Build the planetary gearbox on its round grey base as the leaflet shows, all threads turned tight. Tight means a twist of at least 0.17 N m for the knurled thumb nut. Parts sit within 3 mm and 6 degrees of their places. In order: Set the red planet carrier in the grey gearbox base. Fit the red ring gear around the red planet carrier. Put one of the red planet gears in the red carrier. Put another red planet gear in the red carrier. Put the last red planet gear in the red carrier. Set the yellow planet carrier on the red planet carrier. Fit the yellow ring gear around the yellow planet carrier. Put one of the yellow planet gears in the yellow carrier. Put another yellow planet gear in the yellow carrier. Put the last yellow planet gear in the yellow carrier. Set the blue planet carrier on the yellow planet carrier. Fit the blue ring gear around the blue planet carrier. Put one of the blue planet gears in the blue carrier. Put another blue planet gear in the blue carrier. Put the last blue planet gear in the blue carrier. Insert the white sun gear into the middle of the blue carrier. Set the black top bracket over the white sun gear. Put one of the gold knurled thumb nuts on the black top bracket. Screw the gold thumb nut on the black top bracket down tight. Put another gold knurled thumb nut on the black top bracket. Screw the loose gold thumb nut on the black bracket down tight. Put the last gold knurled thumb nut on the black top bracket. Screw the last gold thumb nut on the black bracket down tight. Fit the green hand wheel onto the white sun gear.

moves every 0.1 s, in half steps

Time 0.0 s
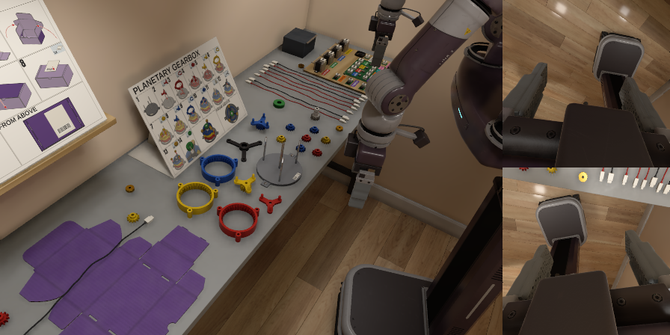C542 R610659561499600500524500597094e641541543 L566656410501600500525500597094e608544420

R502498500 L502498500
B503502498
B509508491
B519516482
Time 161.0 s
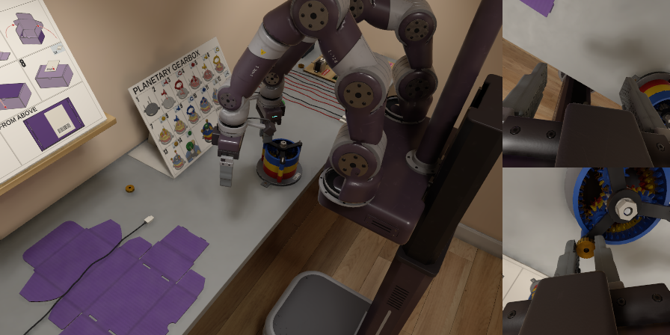C542 R526709515500600500521500402022e568597510 L500689454500600500517500599094e536573439

hold
R504496503502504500500
hold
hold
R504496503502454500511
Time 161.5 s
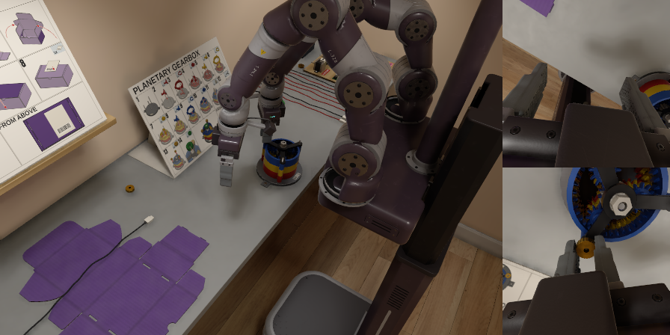C542 R526709515500600501515501401022e568596510 L500689454500600500517500599094e536573439

R504496503502406500500
R504496503500384500500
R502498502500382498500
R502500500500384498500
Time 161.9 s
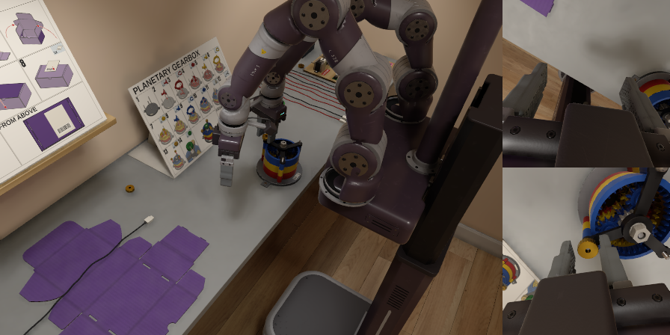C542 R526709516499600501578501437033e568596510 L500689454500600500517500599094e536573439

R502500500500382498500
R502498500500382498500
R502498500500384500500
R504498499498386500500
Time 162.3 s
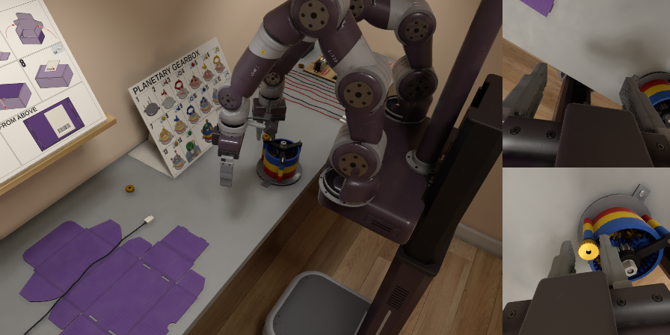C542 R526709516499600502599501516033e568596510 L500689454500600500517500599094e536573439

R504498501498384498500
R502498500500384498500
R502500500500382498500
R502500498500384498500
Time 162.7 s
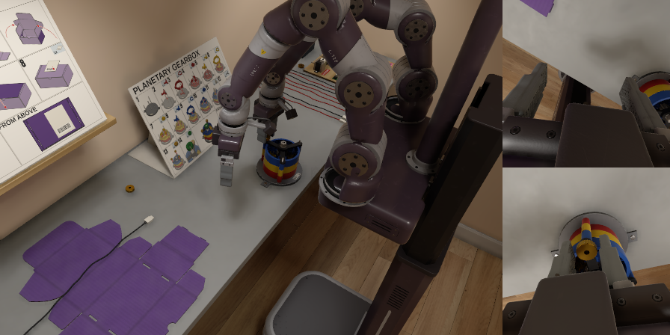C542 R526709516499600501563500578033e568596510 L500689454500600500517500599094e536573439

R502498500500384500500
R502498500500382500500
R502498500500384498500
R502498500500384498500
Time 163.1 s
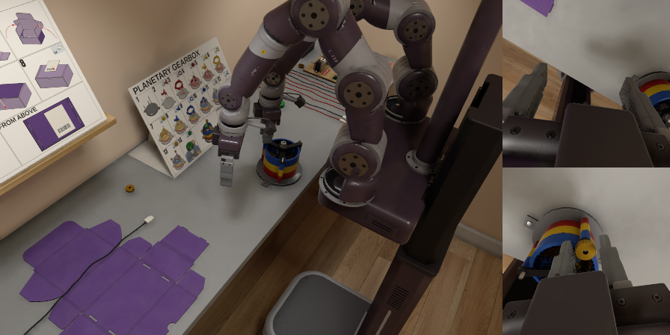C542 R526709516499600501474499597033e568596510 L500689454500600500517500599094e536573439

R502498500500384498500
R502498500500384498500
R502498498498384498500
R502498498498384500500
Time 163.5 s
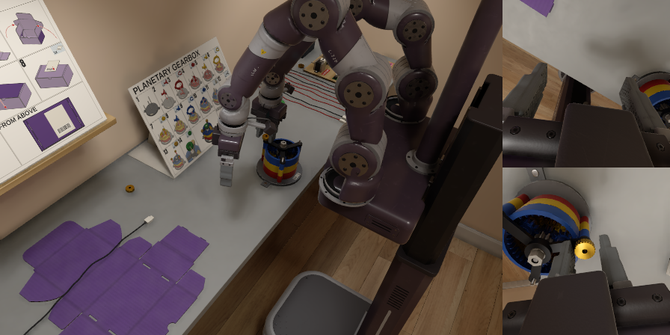C542 R526709516500600501411499546033e567596510 L500689454500600500517500599094e536573439

R504500501500384500500
R504498501500382500500
R502498500500384498500
R502498500500384498500
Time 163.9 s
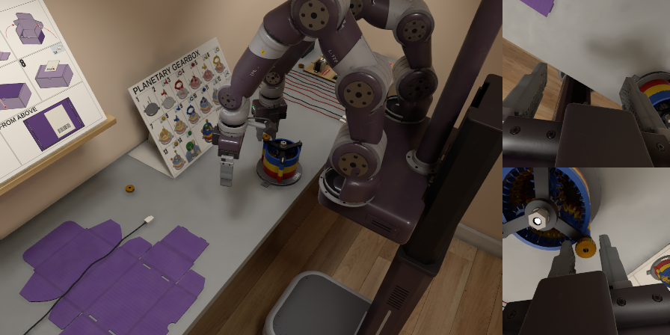C542 R526709516500600501407500464033e567595510 L500689454500600500517500599094e536573439

R502500500500392500500
R502498500500430500500
R502498500500480500481e506504501 Le498500500
R502498500500542500500
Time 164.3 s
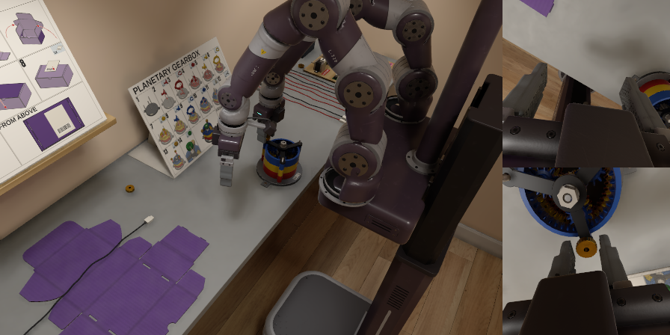C542 R526709516500600501435501424032e567596510 L500689454500600500517500599094e536573439

R502498500500590502500
R502498500500612502500
R502498498500616502500
R500498498502616502500
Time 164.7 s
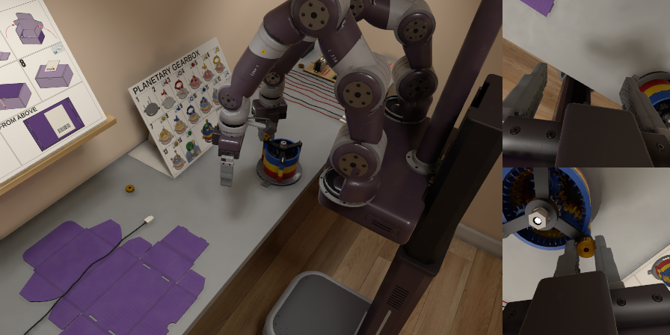C542 R526709516500600501401500485023e568596510 L500689454500600500517500599094e536573439

R500498498502616502500
R500498498500614502500
R498498500500618502500
R498498500500616502500
